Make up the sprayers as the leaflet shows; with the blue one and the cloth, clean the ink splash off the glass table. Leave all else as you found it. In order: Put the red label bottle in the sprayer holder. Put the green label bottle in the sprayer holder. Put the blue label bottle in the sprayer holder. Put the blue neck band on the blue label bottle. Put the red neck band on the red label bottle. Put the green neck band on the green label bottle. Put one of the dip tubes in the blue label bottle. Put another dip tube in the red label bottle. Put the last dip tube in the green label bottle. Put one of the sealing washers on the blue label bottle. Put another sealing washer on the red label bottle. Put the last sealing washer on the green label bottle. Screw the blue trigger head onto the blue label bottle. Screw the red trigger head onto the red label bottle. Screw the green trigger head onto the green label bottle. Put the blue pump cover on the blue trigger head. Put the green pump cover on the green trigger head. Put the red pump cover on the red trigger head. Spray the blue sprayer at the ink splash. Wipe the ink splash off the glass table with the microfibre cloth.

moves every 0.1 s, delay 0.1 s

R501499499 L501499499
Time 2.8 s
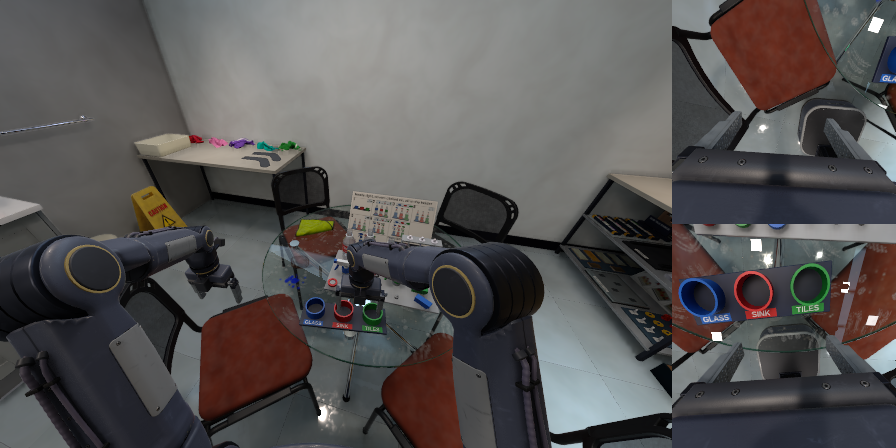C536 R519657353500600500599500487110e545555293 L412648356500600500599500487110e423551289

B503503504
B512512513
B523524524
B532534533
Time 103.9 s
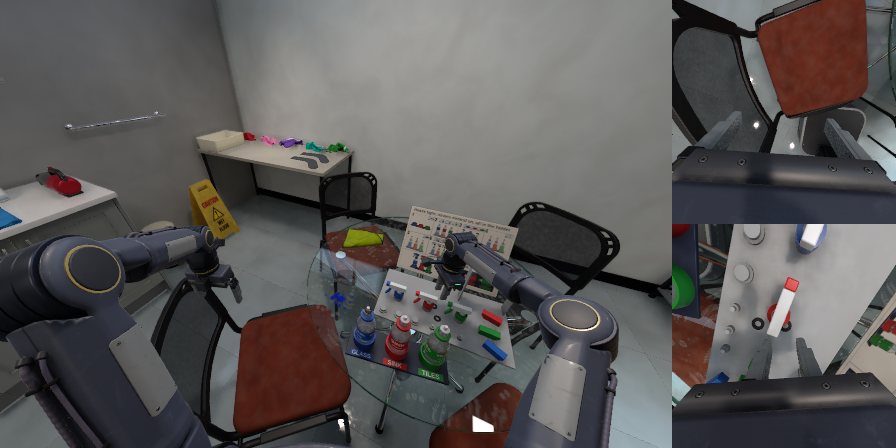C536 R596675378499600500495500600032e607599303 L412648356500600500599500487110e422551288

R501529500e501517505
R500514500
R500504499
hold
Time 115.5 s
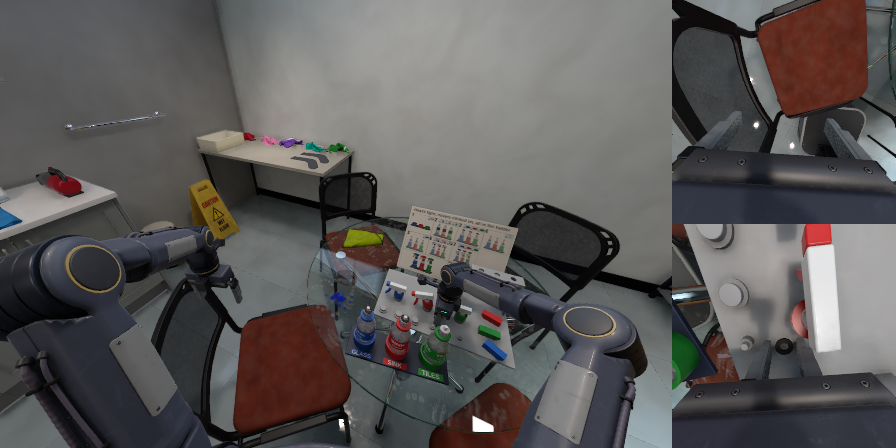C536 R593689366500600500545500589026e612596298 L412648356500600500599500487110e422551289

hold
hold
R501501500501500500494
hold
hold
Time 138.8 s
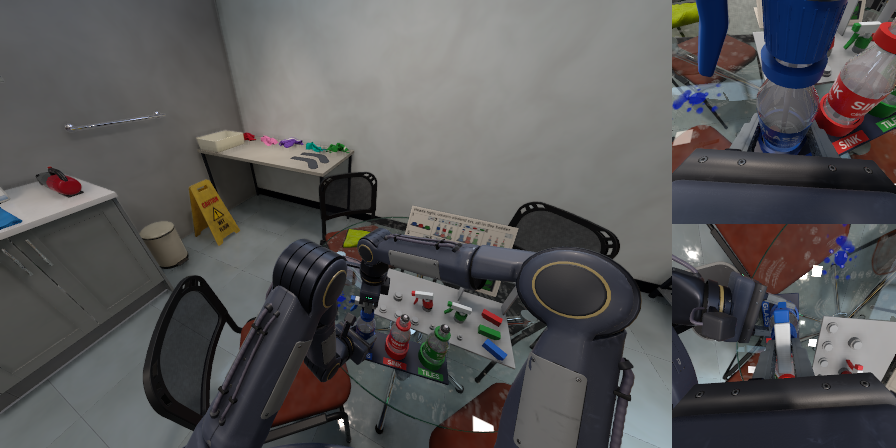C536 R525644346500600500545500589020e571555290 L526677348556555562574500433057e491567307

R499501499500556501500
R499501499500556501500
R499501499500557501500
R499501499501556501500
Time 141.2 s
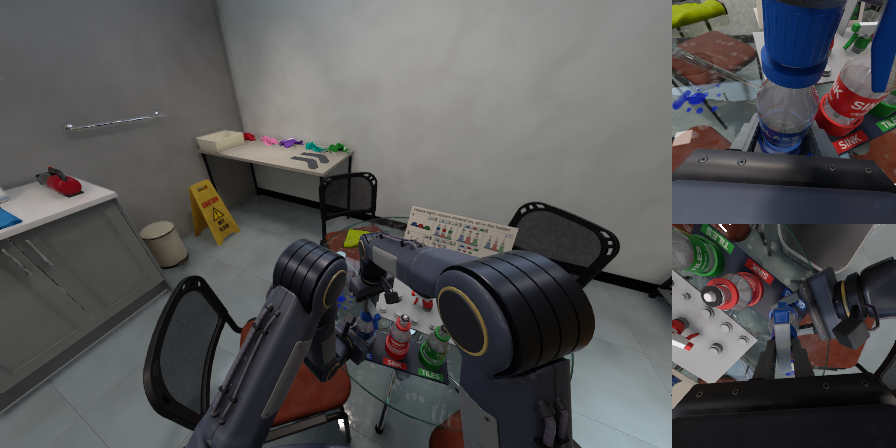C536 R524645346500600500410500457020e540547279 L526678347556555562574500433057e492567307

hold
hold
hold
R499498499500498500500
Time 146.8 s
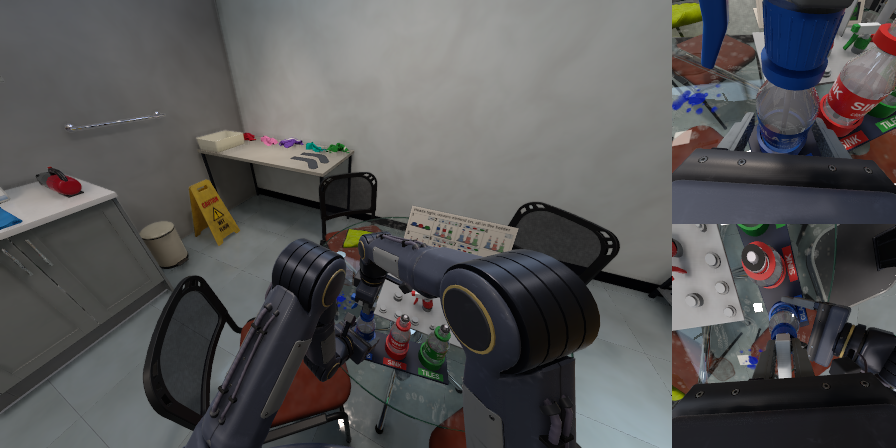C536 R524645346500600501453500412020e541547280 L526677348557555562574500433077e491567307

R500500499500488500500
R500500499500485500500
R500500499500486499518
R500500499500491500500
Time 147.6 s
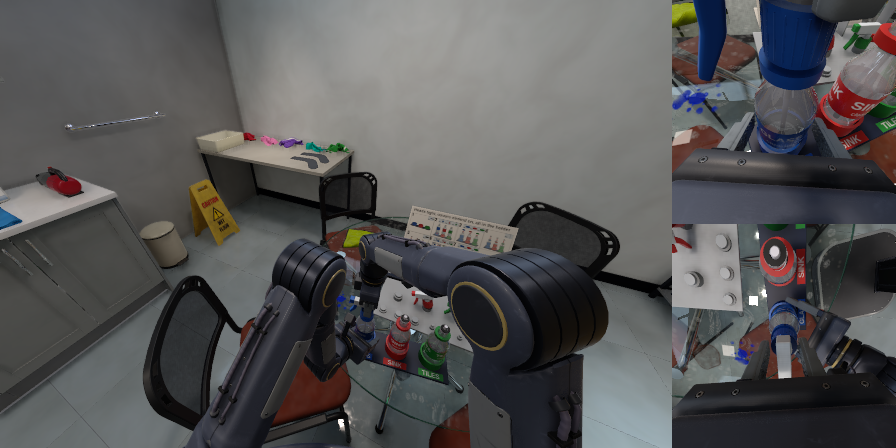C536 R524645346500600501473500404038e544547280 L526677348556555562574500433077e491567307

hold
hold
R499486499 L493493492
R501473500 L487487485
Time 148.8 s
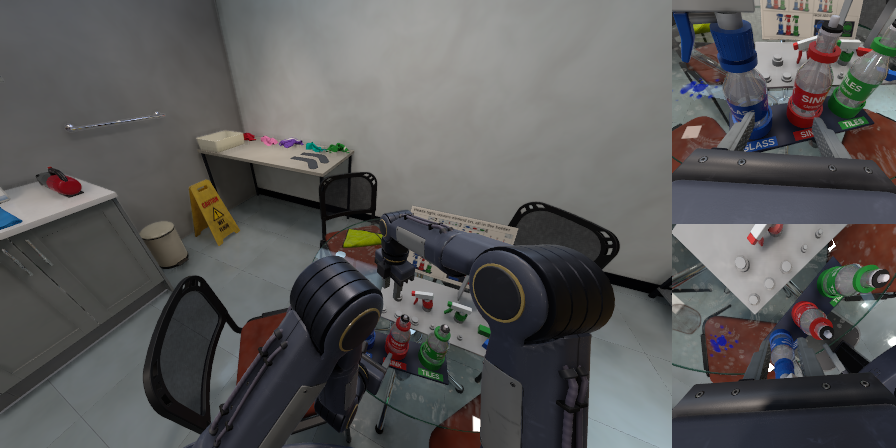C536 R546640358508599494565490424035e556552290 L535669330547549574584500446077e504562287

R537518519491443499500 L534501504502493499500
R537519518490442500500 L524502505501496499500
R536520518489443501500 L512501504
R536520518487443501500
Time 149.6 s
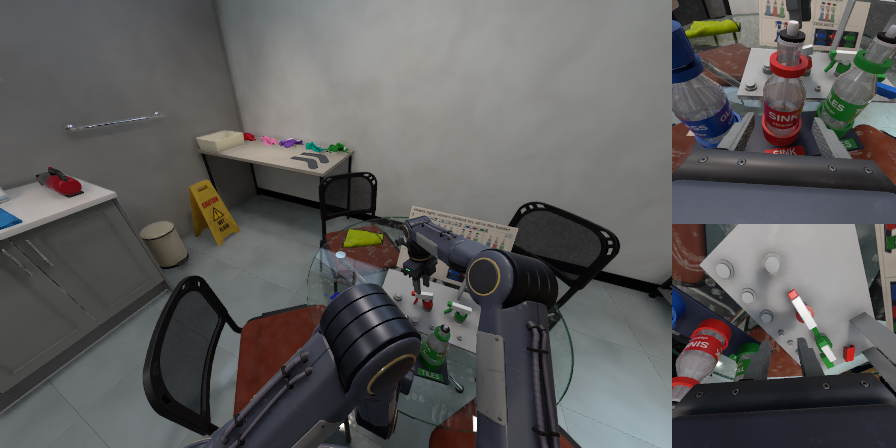C536 R577658373523596484568496573035e570575309 L546670332542547578588500452077e510565282

R525524512490469502500
R517522509496485501500
R508512504
hold
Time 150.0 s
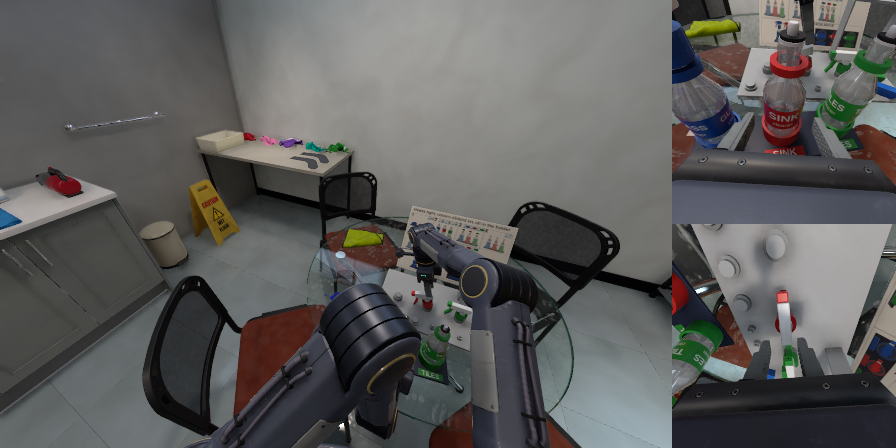C536 R585667377526595482544505590035e573584314 L546670332542547578588500452077e510565282

hold
hold
hold
R499507499 L504504510
R499515499 L509510519
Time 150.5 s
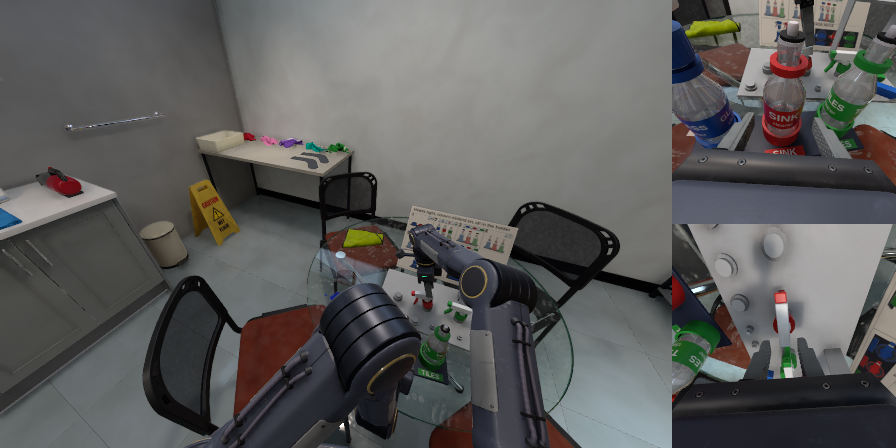C536 R585667378526595483544504590035e573584314 L546670332542547578588500452077e510566283

R499519499 L510513523
R499519499 L509511520500500501476
R499516499 L505506512
R499511499
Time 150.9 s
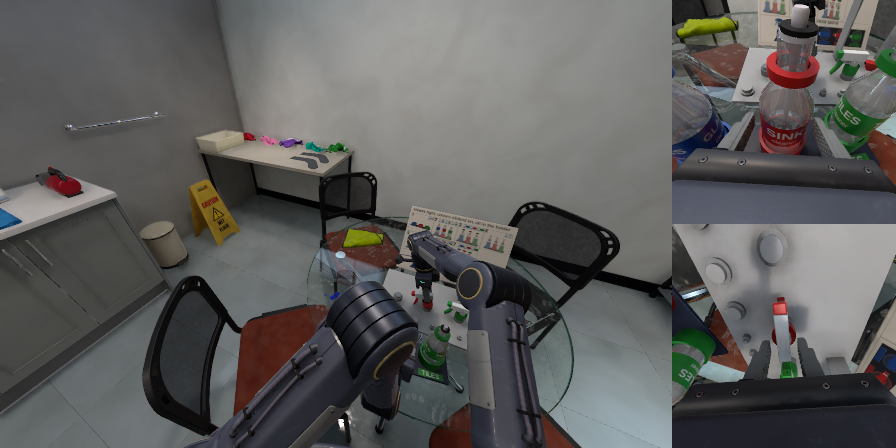C536 R585675377526595482544504590035e573588316 L551675341542547578588501453076e512571288

R499506499 L499499499
R499501499
hold
R499498499500499500465 L499499499500500499494
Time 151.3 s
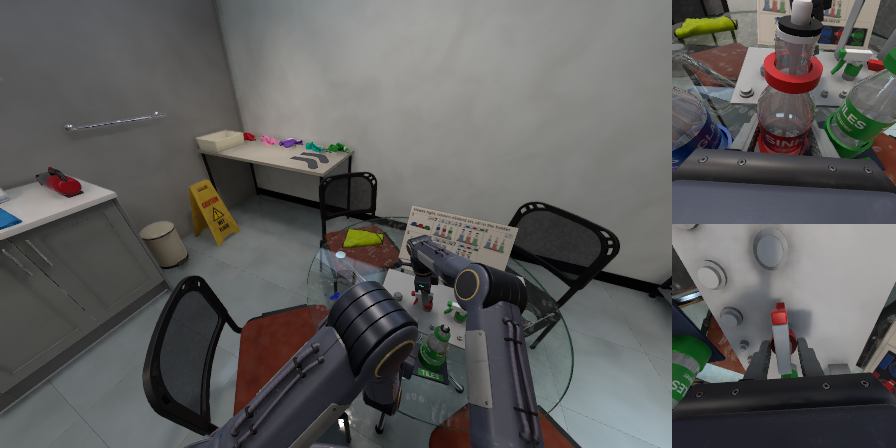C536 R585678377526595483544504590035e573589316 L551675342542547578588501452057e512571288

hold
hold
hold
hold
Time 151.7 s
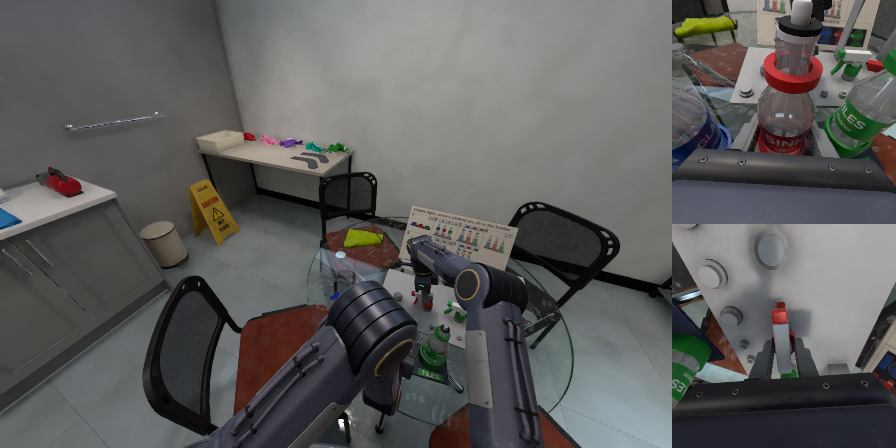C536 R585678377526595483543504590021e573589316 L551675341542547578588500452057e512571288

hold
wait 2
R498486499
R496472498500499500500
R488462494500492503500
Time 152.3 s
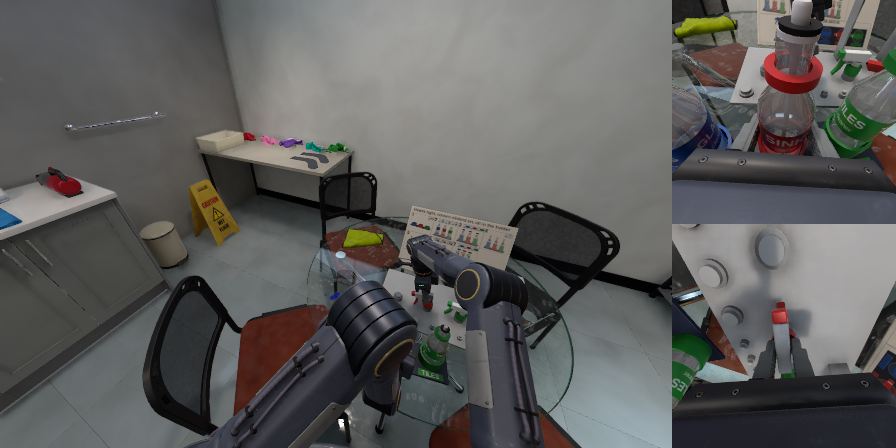C536 R585674377526595483543504590020e573586315 L551675341542547578588500452057e512571288

R478461489499484507500
R470460484498477509500
R466463479498472510500
R465466475499470510500
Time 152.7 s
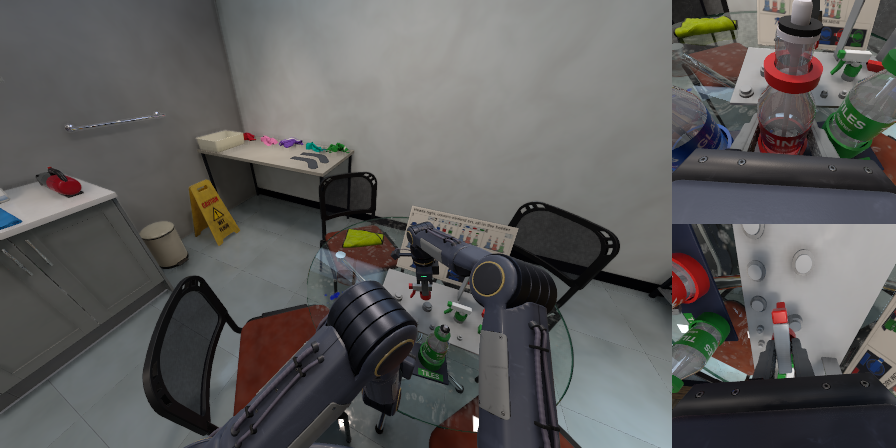C536 R575658373521597487518509598020e575571306 L551675342542547578588500452057e512571288

R465467472499470510500
R468468469500471510500
R470470467501471509500
R471471464502470509500
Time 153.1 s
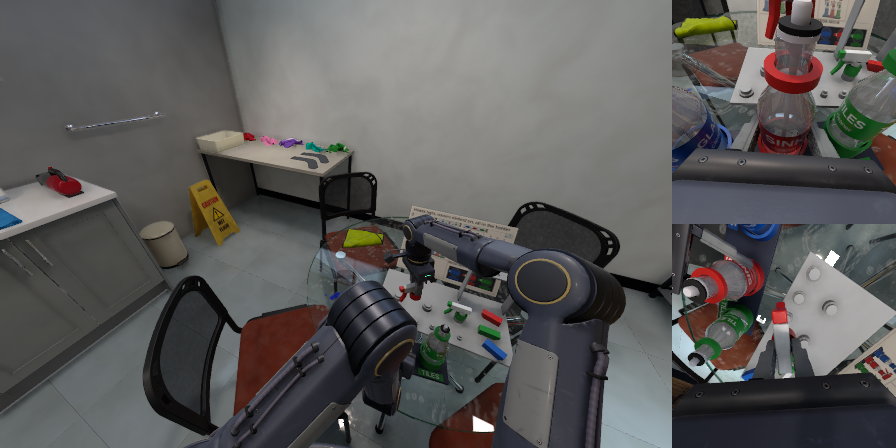C536 R562645360510599495472508596020e579558291 L551675342542547578588500452057e512571288

R474473462502472508500
R478478462502476506500
R482484465501482504500
R489496476500491502500
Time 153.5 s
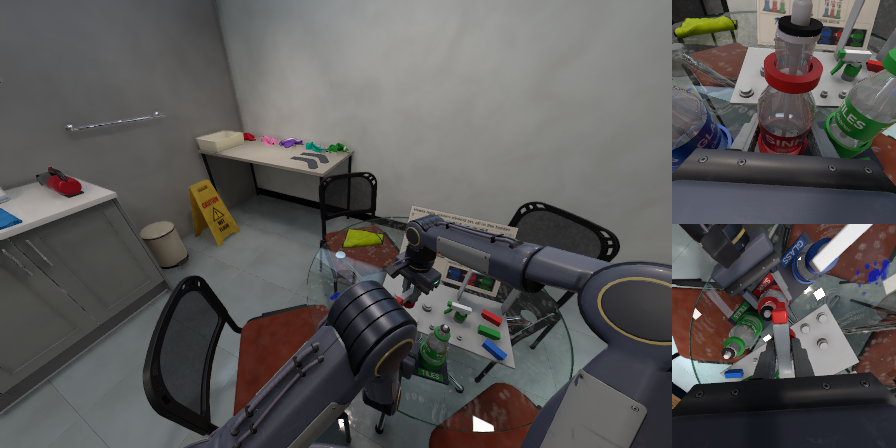C536 R551635345502600500437501578020e583550277 L551675342542547578588500452057e512571289

R494505485
R498507494
R499502498500500500500
hold
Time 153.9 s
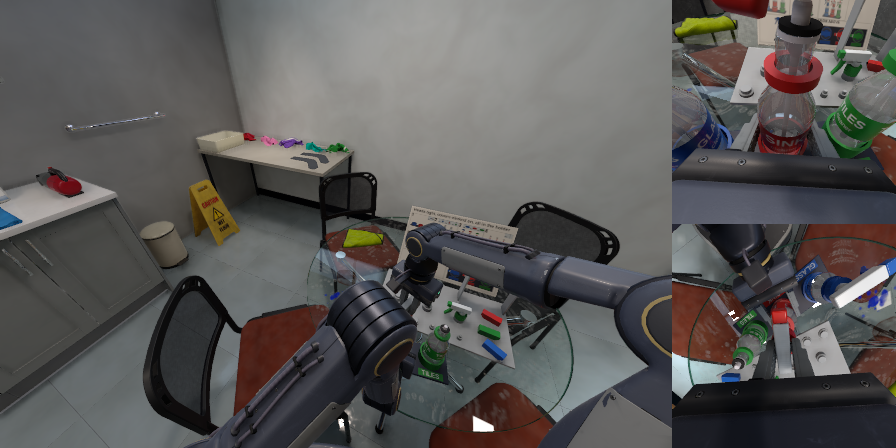C536 R550636340500600500434500575020e583550275 L551675342542547578588500452057e512571288

R499499499
hold
R499501498
R498504498
R498505498
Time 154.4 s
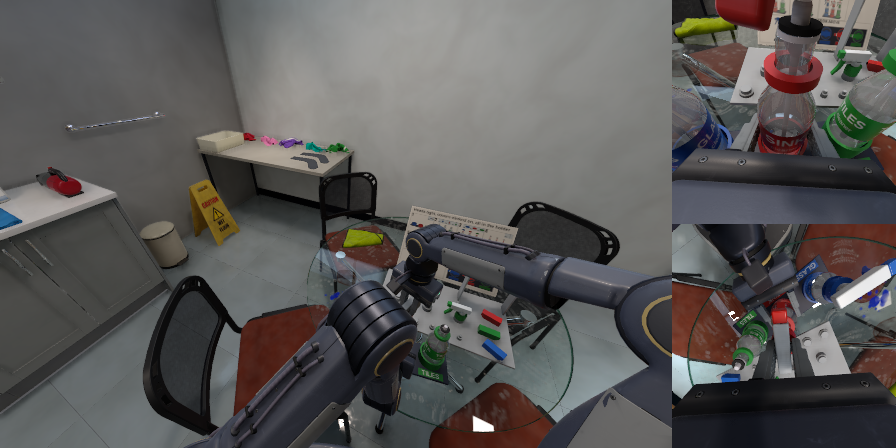C536 R549637339500600500434500575020e583550275 L551675342542547578588500452057e512571288

R499505499
R499505499
R499505499
R499505499
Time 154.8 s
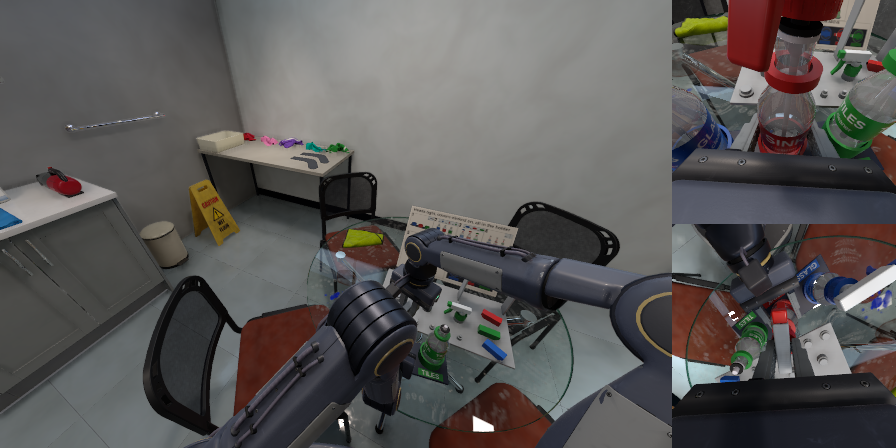C536 R549639339500600500434500575020e583550276 L551675342542547578588500452057e512571288

R499505499
R499505499
R499505499
R499505499
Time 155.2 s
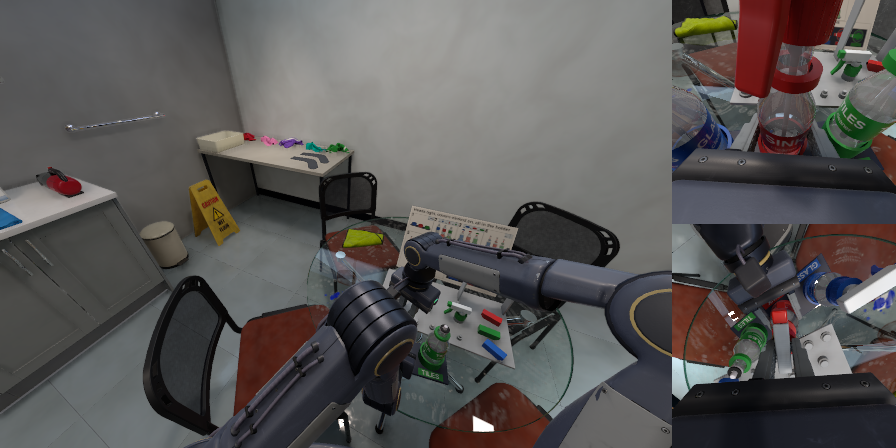C536 R549642339500600500434500575020e583551276 L551675342542547578588500452057e512571288

R499505499
R499504499
hold
R499499499500500500500
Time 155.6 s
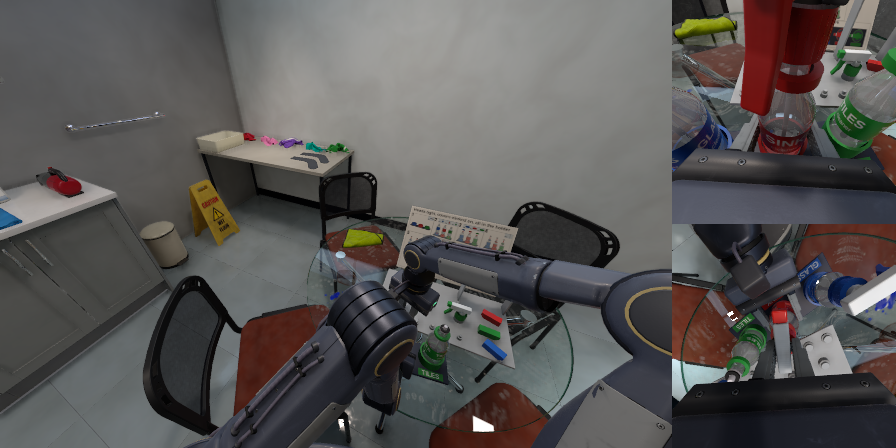C536 R549644339500600500434500575020e584551277 L551675342542547578588501452057e512571288

L499499500500500500500
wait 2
R499500499500513500500
R499500499500528500500
R499500499500542500500
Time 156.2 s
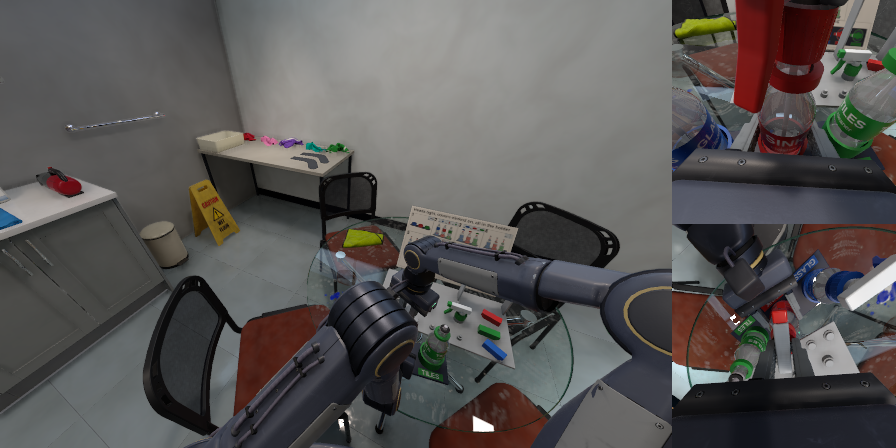C536 R549644339500600500450500586020e583550277 L551675342542547578588501452057e512571288

R499500499500552500500
R499500499500558500500
R499500499500559500500
R499500499500558500500
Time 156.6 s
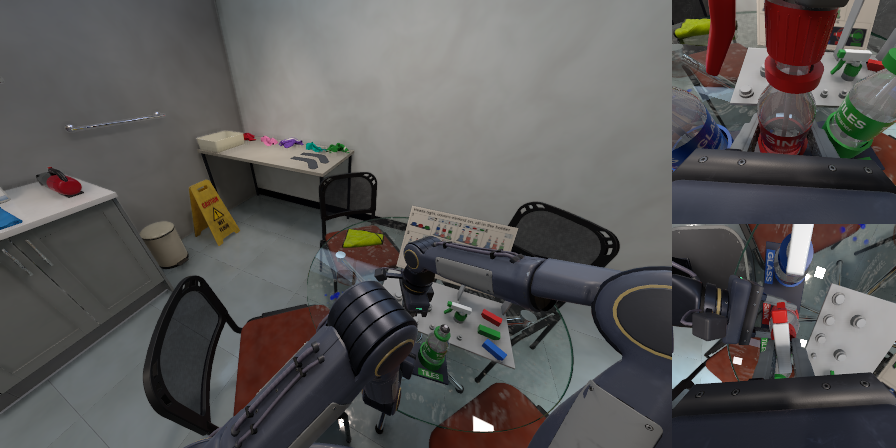C536 R549644339500600500528500596020e578548276 L551675342542547578588501452057e512571288

R499500499500558500500
R499500499500559500500
R499500499500559500500
R499500499500559500500
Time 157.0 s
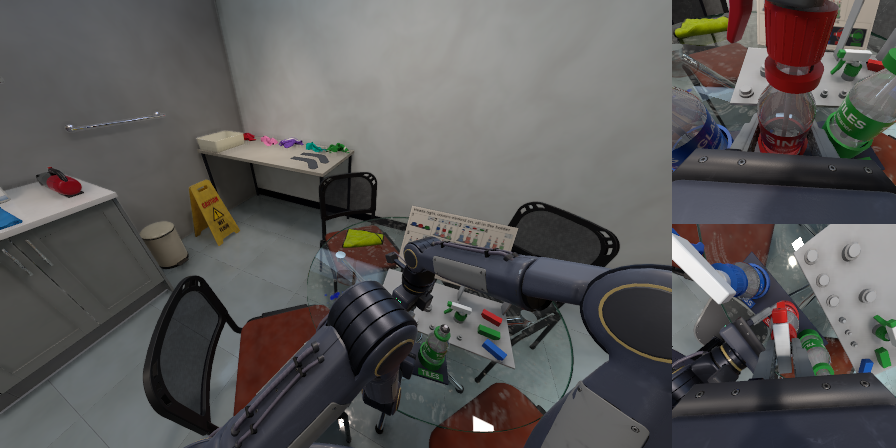C536 R549644339500600500591500542020e574547275 L551675342542547578588501452057e512571288

R499500499500559500500
R499500499500558500500
R499500499500558500500
R499500499500559500500
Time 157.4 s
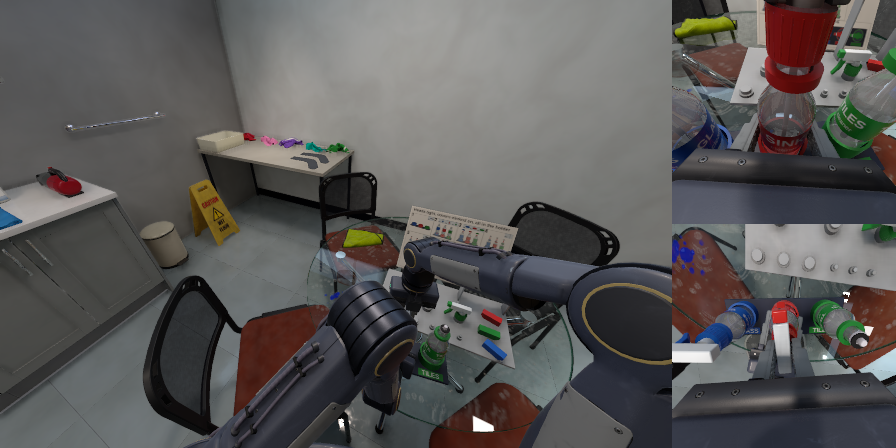C536 R549644339500600500590500457020e569545274 L551675342542547578588500452057e512571288

R499500499500558500500
R499500499500560500500
R499500499500558500500
R499500499500559500500
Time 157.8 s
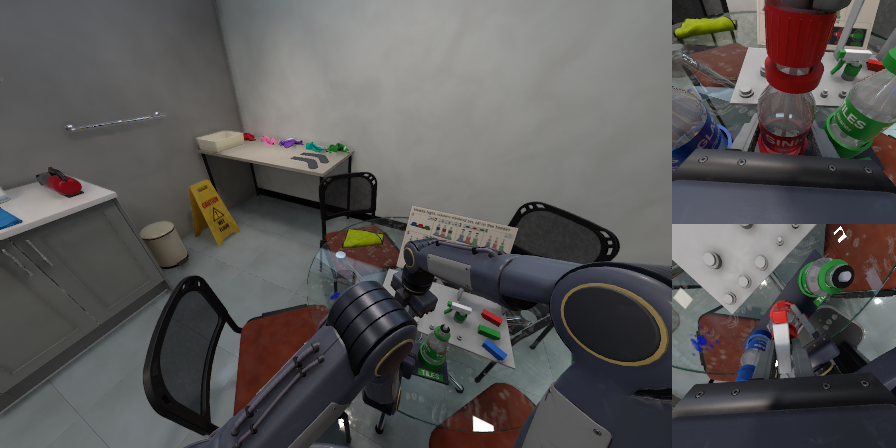C536 R549644339500600501526500404020e563544274 L551675342542547578588500452057e512571288

R499500499500558500500
R500500499500558500500
R500500499500559500500
R499500499500559500500
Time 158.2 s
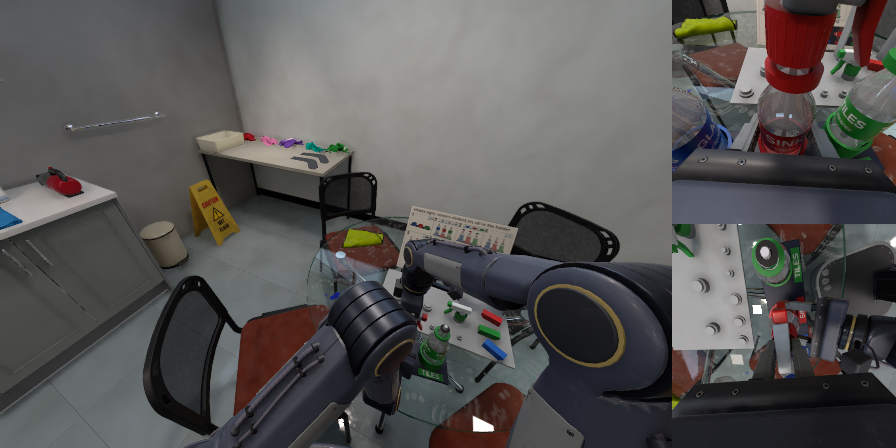C536 R549644339500600500444500417020e557543273 L551675342542547578588501452057e512571288

R499500499500556500500e486500500
R499500499500547500500
R499500499500535500500e481501500
R499500499500520500500
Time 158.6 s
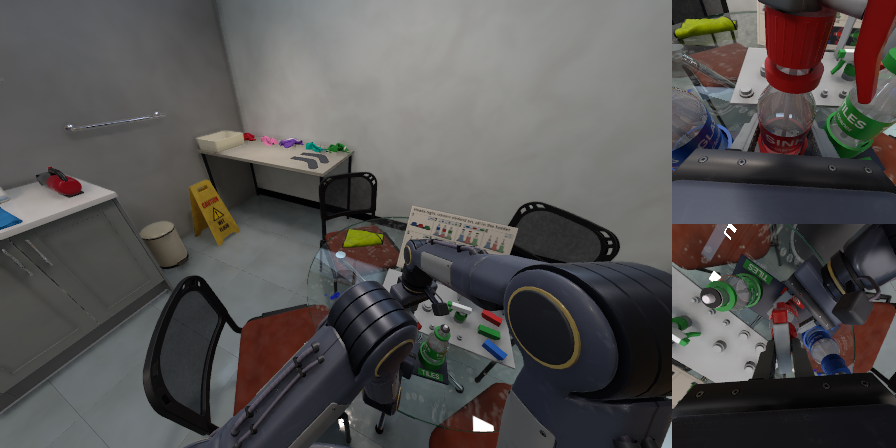C536 R549644339500600500404500472020e550543273 L551675342542547578588501452057e512571288

R499500499500507500500
hold
hold
R499500499500500500520
hold
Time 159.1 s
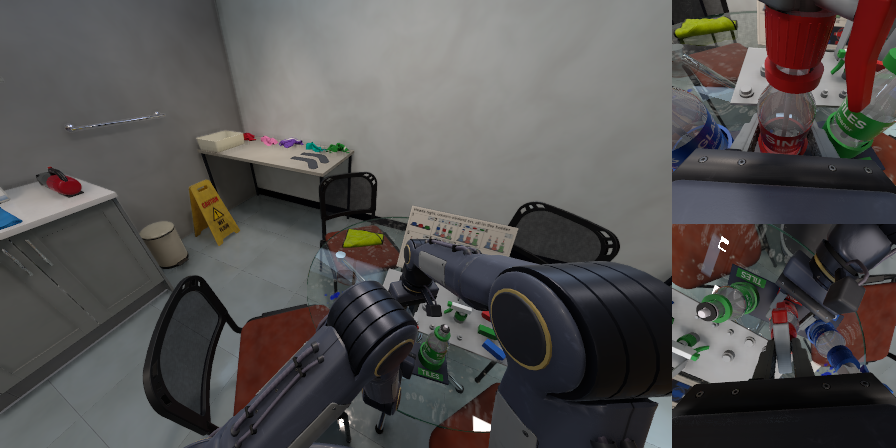C536 R549644339500600500402500478020e548543273 L551675342542547578588501452057e512571288

hold
hold
R500499499
hold
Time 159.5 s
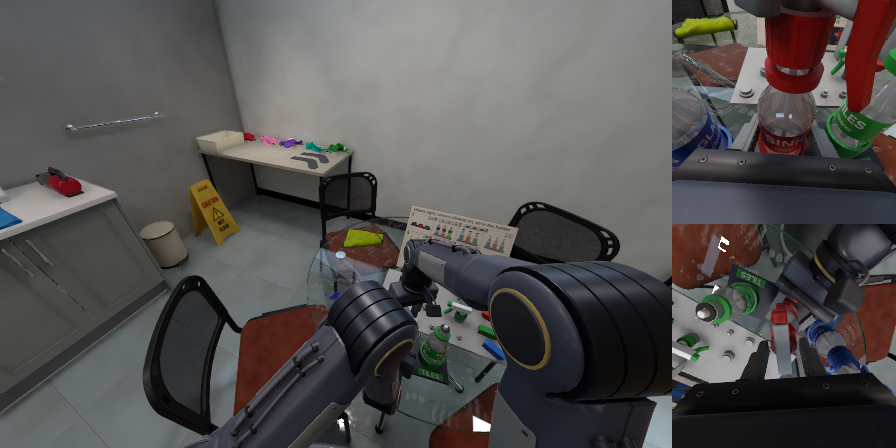C536 R549644339500600500402500478040e548543273 L551675342542547578588500452057e512571288

R500493499500495500500e496499497
R499482499500485500500e497497492
R498476499500473500500e505496490
R499478499500462500500
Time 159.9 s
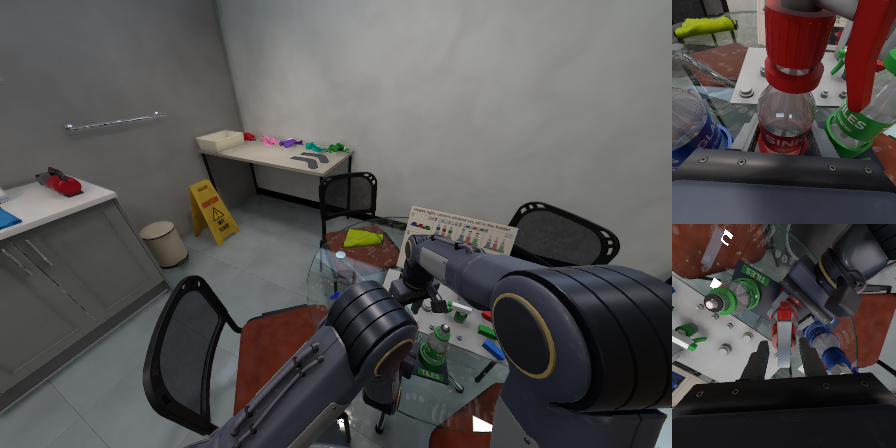C536 R549640339500600500407500464040e548543271 L551675342542547578588500452057e512571288

R500486499500453500500
R500493499500446499500e522499499
R499498499500443499500
R499499500500441500500
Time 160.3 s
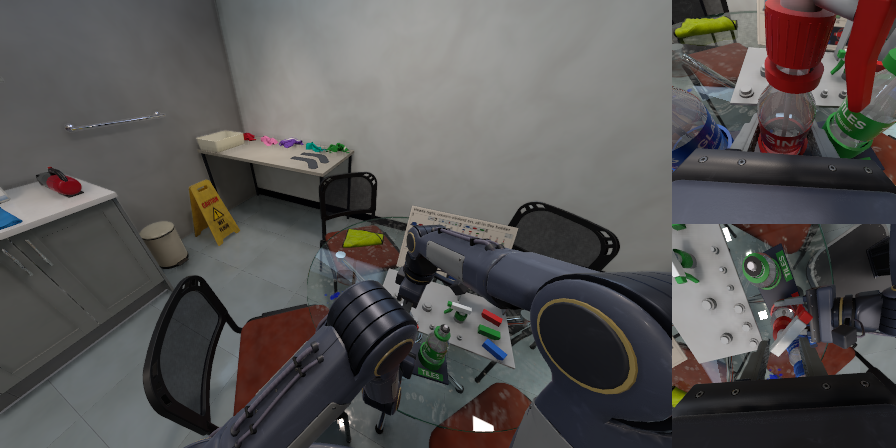C536 R549635339500600500453500412040e555542269 L551675342542547578588500452057e512571288

R499500499500441500500
R499499499500441500500
R499499499500440500500
R499499499500441500500
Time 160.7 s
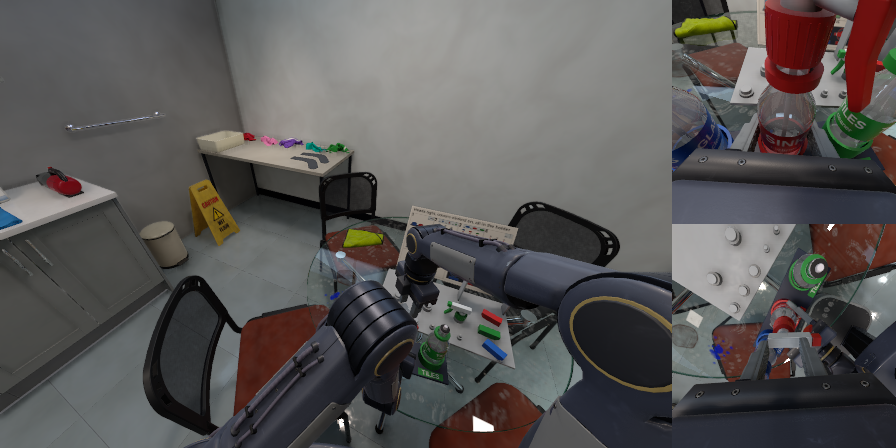C536 R549635339500600500547500412040e563542270 L551675342542547578588500452057e512571288

R499499499500440500500
R499499499500440500500
R499500499500441500500
R499500499500441500500
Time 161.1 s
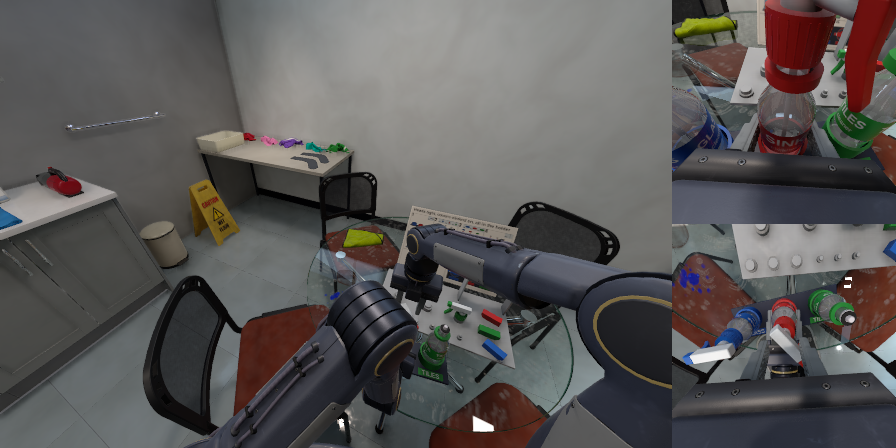C536 R549635339500600500598500480040e569543270 L551675342542547578588500452057e512571288

R499499499500441500500
R499499499500440500500
R499499499501441499500
R499499499501441499500
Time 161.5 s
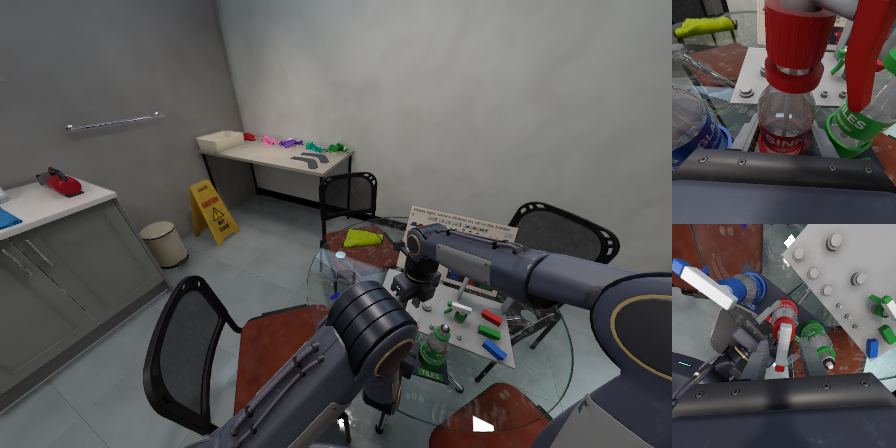C536 R549635339500600500578500563040e573545271 L551675342542547578588500452057e512571288

R499499499500441500500
R499500499500441500500
R499500500500440500500
R499499499500441499500
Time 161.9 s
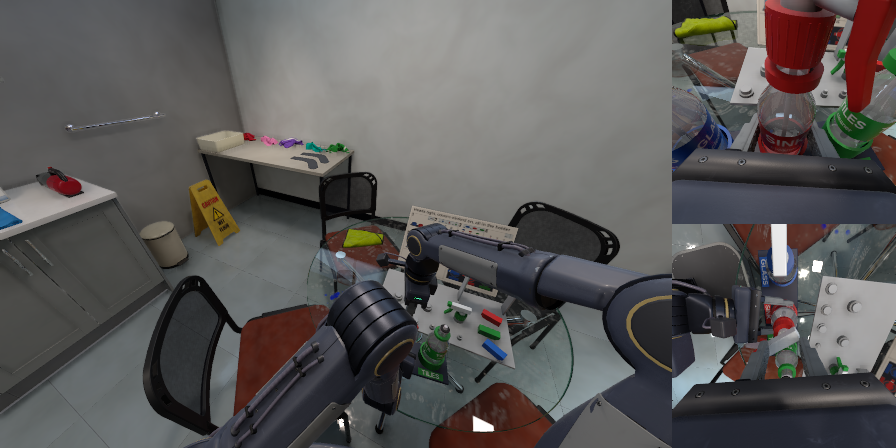C536 R549635339500600500513500599040e576546272 L551675342542547578588500452057e512571288

R499499499500441499500
R499500499500441500500
R499500499500442500500
R499499499501441500500
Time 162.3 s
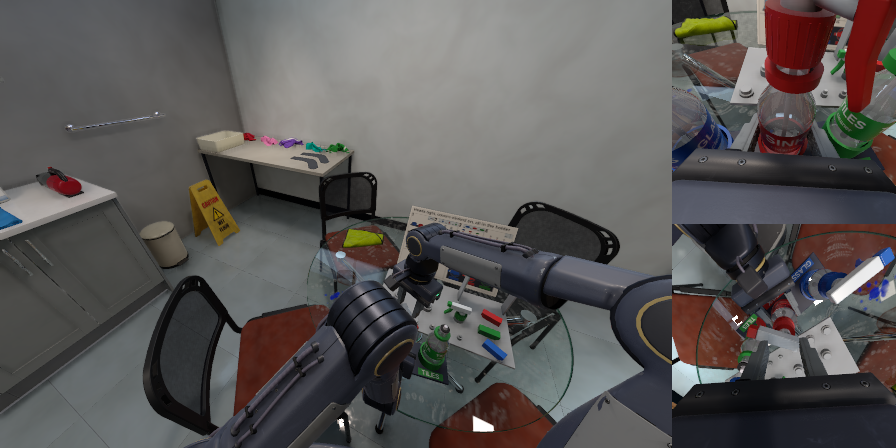C536 R549635339500600500425500566040e581548273 L551675342542547578588500452057e512571288

R499503499500444500500
R499511499500448500500
R499519500500456500500
R499521500501467500500
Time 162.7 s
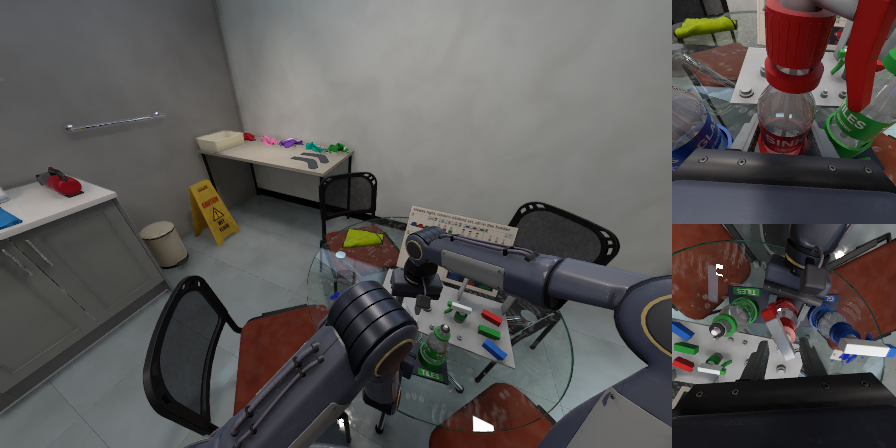C536 R549640339500600500400500497040e584551276 L551675342542547578588500452057e512571288

R499517499501479500460
R499508498500491500500
hold
hold
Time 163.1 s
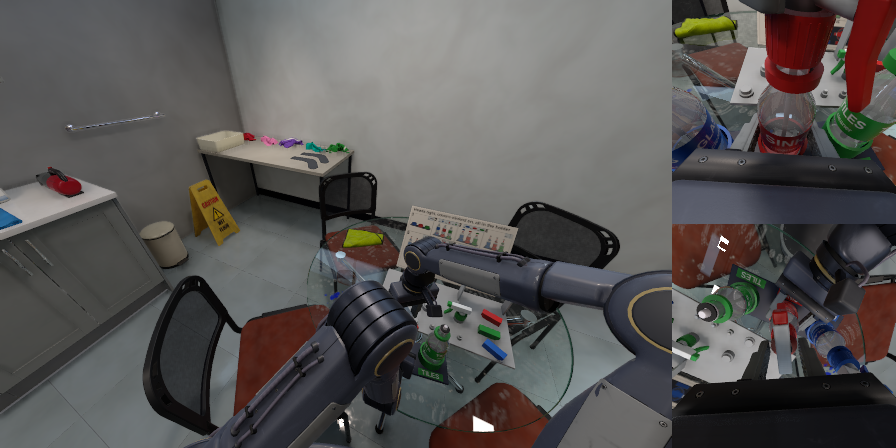C536 R549644339500600500402500478023e585552278 L551675342542547578588500452057e512571288

hold
hold
R499499500500507500500
R499500500500519500500
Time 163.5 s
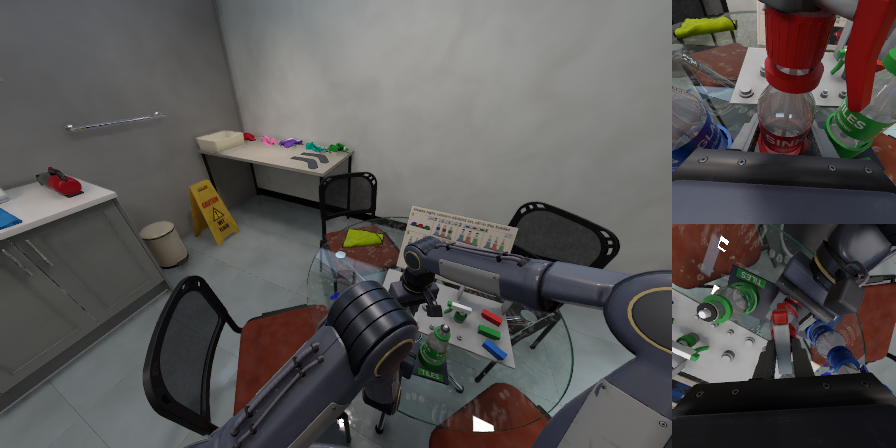C536 R549644339500600500402500479020e585552278 L551675342542547578588500452057e512571288

R499500499500534500500
R499500499500547500500
R499500499500554499500e486493498
R499500499500557499500
